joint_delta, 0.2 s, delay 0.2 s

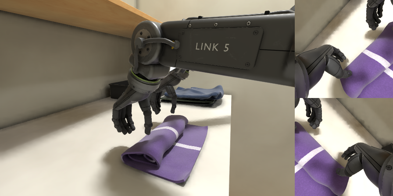R joints 38 3 -51 67 16 -65 40, 567 24 66, -14 7 -99, 98 14 -13, 37, tips 12 14 104, 17 64 106, 4 65 105, -11 65 102, -24 67 92. L joints 24 17 -21 79 25 -67 7, 571 179 64, -15 -6 -99, -97 18 13, 37, tips 13 -14 105, 17 -65 105, 4 -64 106, -10 -65 102, -23 -66 92. Torso joints 841. Base. Camera 386 482 220, 46 -86 -22, -88 -47 -1

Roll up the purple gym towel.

R515466502389527540466499t500500500i500501500m500500500r500500500l500500500 L527481487404505521474499t500500500i500500500m500500500r500500500l500500500 B500500500
